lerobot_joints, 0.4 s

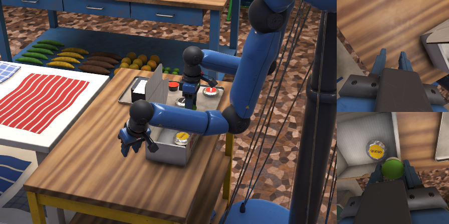R joints -38 2 111 0 -111 37, 365 10 125, 2 3 -100, 3 -100 -2, 49. L joints 31 7 104 24 -101 -64, 486 354 138, 32 -27 -91, -64 -77 0, 32. Torso joints 736. Base. Camera -80 1681 1184, 26 -81 -53, -95 -30 -1
{"right_j1.pos": -38.2, "right_j2.pos": 2.0, "right_j3.pos": 111.0, "right_j4.pos": 0.4, "right_j5.pos": -111.1, "right_j6.pos": 36.9, "right_grip.pos": 52, "left_j1.pos": 30.9, "left_j2.pos": 6.5, "left_j3.pos": 104.0, "left_j4.pos": 24.0, "left_j5.pos": -100.8, "left_j6.pos": -64.2, "left_grip.pos": 34, "t1.pos": 735.7, "forward.pos": 0.0, "left.pos": 0.0, "turn_left.pos": 0.0}

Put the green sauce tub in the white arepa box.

{"right_j1.pos": -48.6, "right_j2.pos": 13.0, "right_j3.pos": 96.3, "right_j4.pos": -0.1, "right_j5.pos": -108.6, "right_j6.pos": 47.9, "right_grip.pos": 50, "left_j1.pos": 30.9, "left_j2.pos": 6.5, "left_j3.pos": 104.0, "left_j4.pos": 24.0, "left_j5.pos": -100.8, "left_j6.pos": -64.3, "left_grip.pos": 34, "t1.pos": 735.7, "forward.pos": -0.1, "left.pos": -0.1, "turn_left.pos": 0.0}
